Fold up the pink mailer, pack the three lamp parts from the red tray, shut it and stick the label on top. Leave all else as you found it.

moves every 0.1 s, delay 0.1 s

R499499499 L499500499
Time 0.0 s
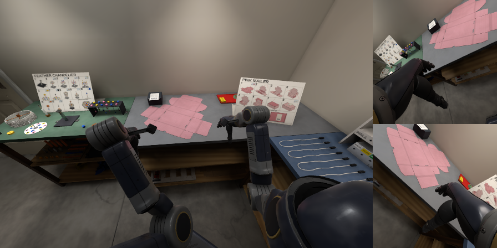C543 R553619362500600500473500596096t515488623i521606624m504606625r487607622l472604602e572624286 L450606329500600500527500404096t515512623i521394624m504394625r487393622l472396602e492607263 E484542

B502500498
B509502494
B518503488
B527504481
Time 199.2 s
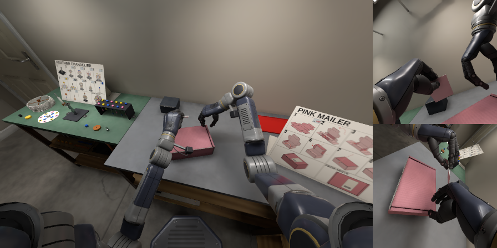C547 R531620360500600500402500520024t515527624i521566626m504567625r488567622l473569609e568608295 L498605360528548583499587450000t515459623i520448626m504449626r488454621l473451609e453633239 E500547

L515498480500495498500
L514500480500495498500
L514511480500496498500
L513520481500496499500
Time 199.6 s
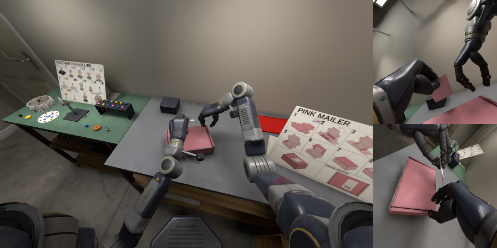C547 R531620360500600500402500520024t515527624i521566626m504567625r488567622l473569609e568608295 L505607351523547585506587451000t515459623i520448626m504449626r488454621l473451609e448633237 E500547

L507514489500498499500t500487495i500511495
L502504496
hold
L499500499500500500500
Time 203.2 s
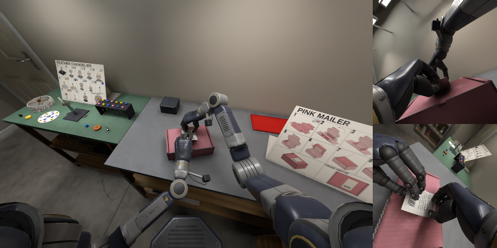C547 R508630359500600500402500520024t515527625i521567625m504567625r488567622l473569609e559612293 L508624341521547586508587451016t514470624i521439625m503437626r488441621l472439610e437632236 E500547

Rm500499500 Lt501516499r500490500
Rt499500500 Lr500493500l501494499
Ri500499500
Lt501501500
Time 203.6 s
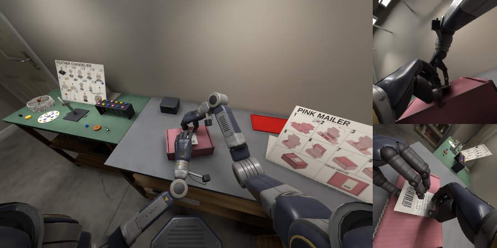C547 R508630359500600500402500520024t516528625i521567625m504566625r488567622l473569609e559612293 L508624341521547586508587451038t515485623i521431625m503431625r488431621l473430609e437632236 E500547

Rt498500499 Lt501499501l500499500
Lt501497501
Rt498500499 Lt501496501
Lt501495501
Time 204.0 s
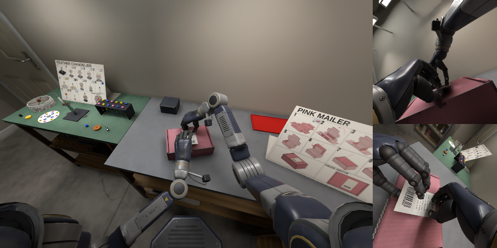C547 R508630359500600500402500520023t515527624i521566625m504565625r488567622l473569609e559612293 L508624340521547586508587451037t515483624i521431625m503431625r488430622l473428609e437632236 E500547

Rm500501501 Lt501496500
Rt499500500 Lt501496500
Rm500502501 Lt501497500
Ri500501500
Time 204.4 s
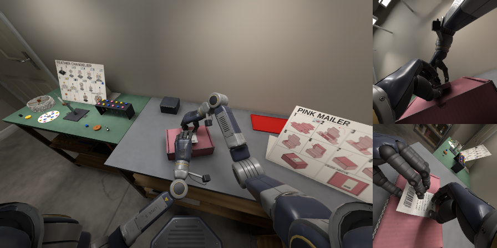C547 R508630359500600501402499520023t515527624i521566625m504565625r488567622l473569609e559612293 L508624340521547586507587451032t515478624i521431625m503431625r488430622l473428609e437632236 E500547

hold
Rt500500501m500503501 L501500498
L501500495
L501500492
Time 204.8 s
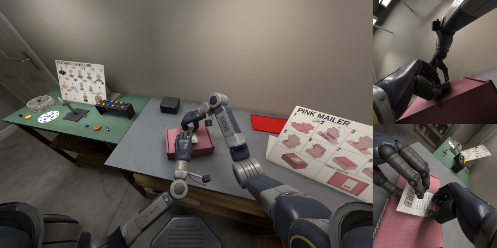C547 R508630359500600501402500520023t515528624i521566625m504566625r488567622l473569609e559612293 L508624340521547586508587451031t515477624i521431625m503431625r488430622l473428609e437632236 E500547

L501500490t500499500
L502499488
L502499485t499499500
Rt500498500 L502499486
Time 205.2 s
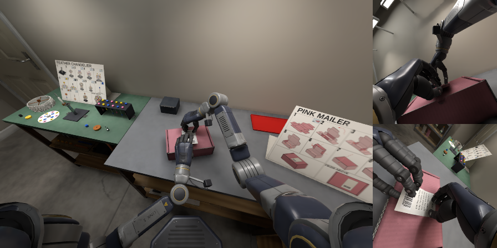C547 R508630359500600500402500520023t515528624i521567625m504566625r488567622l473569609e559612293 L509624334521547586508587451030t516476624i521431625m503431625r488430622l473428609e433631236 E500547

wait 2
Rm500503501 L500500500
hold
Rt500498501
hold
Ri500500501 L499500500
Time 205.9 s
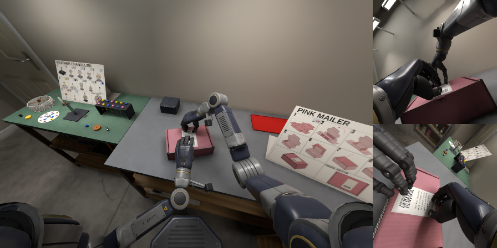C547 R508630359500600501402500520023t515528624i521566625m504567625r488567622l473569609e559612293 L509624333521547586508587451030t515476624i521431625m503431625r488430622l473428609e432631237 E500547

hold
Rt500497500
Rm500502501
Ri500501499m500501501
L497499498
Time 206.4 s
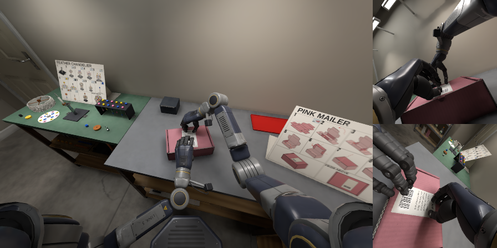C547 R508630359500600501402499520025t515527624i521566626m504567625r488567622l473569609e559612293 L509624333521547586508587451030t515476624i521431625m503431625r488430622l473428609e432631236 E500547

Ri500501500 L481499495
L464499493
Rt500502500m500499500 L457502497e459483494
Rt501507498i500497499m500498499 L459506503e465483495
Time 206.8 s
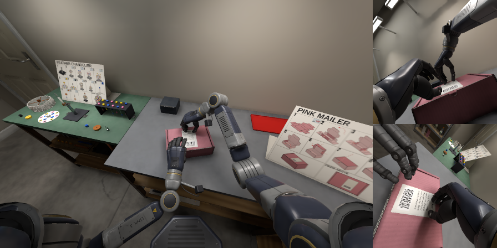C547 R508630359500600501402500520025t515526624i521566625m504567625r488567622l473569609e559612293 L496624331521547586507587451030t515476624i521431625m503431625r488430622l473428609e419626234 E500547

Rt501511498i500496499m500497499 L472508504
Rt501509498 L486508503
L495508501
R502503499t499492502i500502501m500502501 L499507500
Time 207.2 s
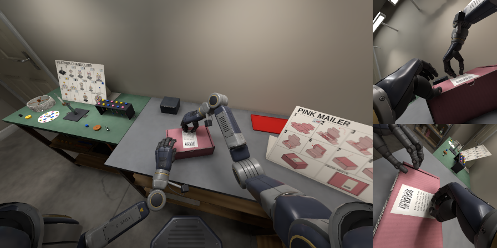C547 R508631359499600501402499520014t516536622i521565625m504564624r488567622l473569609e559612293 L488627332522547586508587451027t516474624i521431625m503431625r488430622l473428609e413623233 E500547

R500503504
R499502507500499499500i500502501 L501504500
R501503497i500503501 Lt498507501
R503503482t498496501 L501503501t498508501
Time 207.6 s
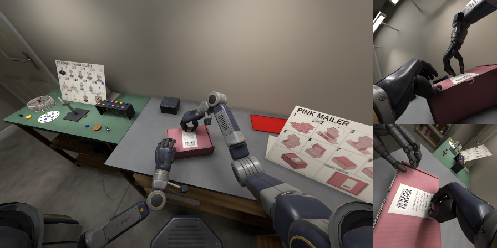C547 R507630361500600501402500519021t516529624i521565625m504566625r488567622l473569609e559611295 L488628333522547586508587451024t516470624i521431625m503431625r488430622l473428609e412623233 E500547

R504504473 Lt498510501
R504504470 Lt498510501
R504504471 Lt498511501
R504504472t502497500 Lt498512501
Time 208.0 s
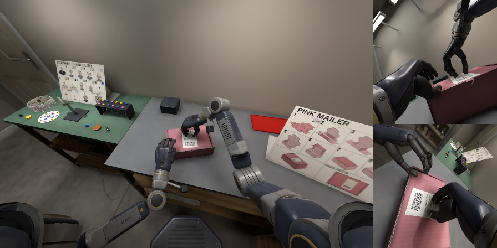C547 R508631349500600501402500519025t513527625i521567626m504567625r488567622l473569609e560618286 L488628333522547586508587451025t516471624i521431625m503431625r488430622l473428609e412623233 E500547

R504504472t503498500 Lt497513501
R504504474
R503503483 Lt497514501
R502503493
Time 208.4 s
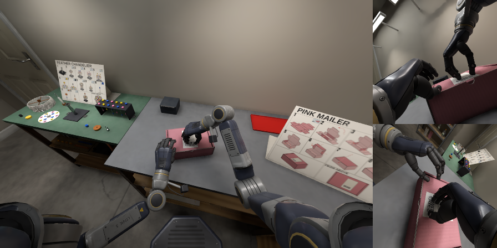C547 R510631339500600501402499519026t515526624i521567626m504567625r488567622l473569609e561623279 L488628333522547586508587451026t516472624i521431625m503431625r488430622l473428609e413623233 E500547

Rt501500500 Lt497515501
hold
R501500498t501501500i500499500 L500503500t497516501
R503483499 L499491500
R507465501500501500500t499497500i501504499m500504500r500504500l500504500 L497480499t497520501i500496500m501497500r500497500l500497500
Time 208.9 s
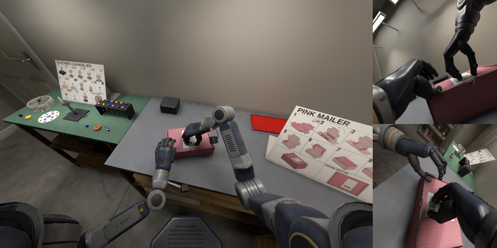C547 R510630339500600500402500519026t516526624i521567626m504567625r488567622l473569609e561622279 L487627333522547586508587450029t515475624i521431625m503431625r488430622l473428609e413623233 E500547

R521465505501505502500i500504500 L489477497
R537476508501511504500 L480480495t501500500i500493500m500493500r500494500l500494500
R547484510502514505500t499494500i500505500m500506500r500506500l499506500 L474484494t502493500r500495500l500495500
R551489511502514505500t500497500i500503500m500503500r500504500l499503500 L470487494t502496499i500493500m500492500r500492500l500493500e474478491
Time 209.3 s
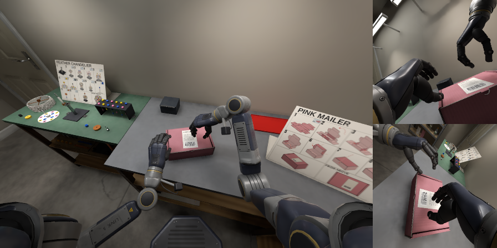C547 R524616342495600503406494533034t515522624i521571626m504572625r488572622l473574609e565620282 L479617331521547586507587451049t514488625i521424625m504424625r488424622l473422609e406618229 E500547

R552491512502514505500t500492500i500508500m500508500r500508500l500508500 L469490494m500495500l500495500
R551491512502514505500t500497500i500503500m500503500r500502500l500502500 L469490494t501502500i500496500m500496500l500496500
R551491512502514505500t500490500i500510500m500510500r500509500l501506500 L468489494t500504500i500495500m500495500r500495500l500496500
R547491511503513505500i500507500m500507500l501504500 L471490494l500496500
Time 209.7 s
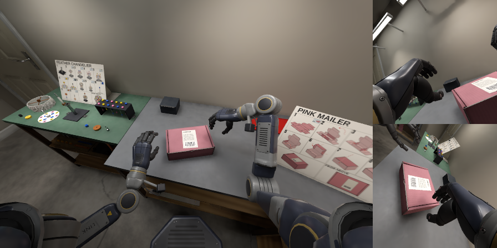C547 R547612348488599508416485552048t515516625i521578626m504579625r488579622l473580609e572620280 L465613329521547586507587451055t515488624i521419625m504418625r488418622l472416609e395606223 E500547

R529495506502508503500l500504500 L483494496t500502500
Rl499504500
hold
R499500499500500499500l500502500
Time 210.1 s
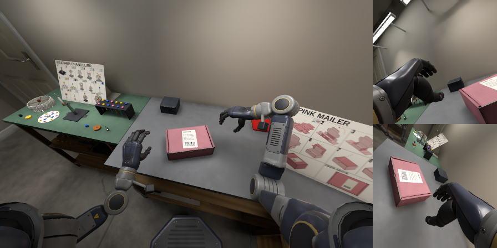C547 R554611350485598510420482558060t515509625i521584626m504584625r488585622l472586609e574619280 L460611328521547586508587451060t515491624i521416625m504416625r488415622l472413609e392602220 E500547

hold
hold
hold
hold
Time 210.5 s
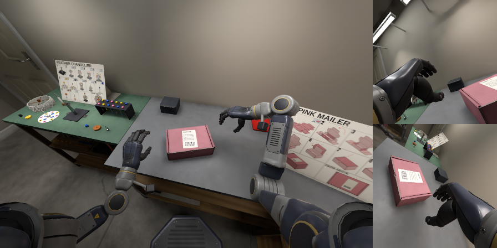C547 R554611350486598510420483558060t515509624i521584626m504584625r488585622l473587609e574619280 L461611328521547586508587451060t515491624i521416625m504416625r488415622l472413609e392602220 E500547

hold
hold
hold
hold
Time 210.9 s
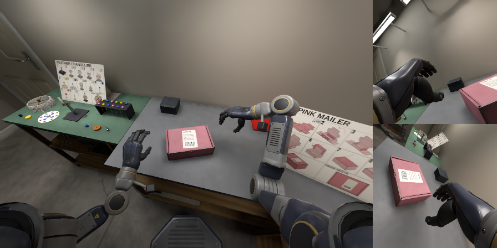C547 R554611350486598510420483558060t515509624i521584626m504584625r488585622l473587609e574619280 L461611328521547586508587451060t515491624i521416625m504416625r488415622l472413609e392602220 E500547

done
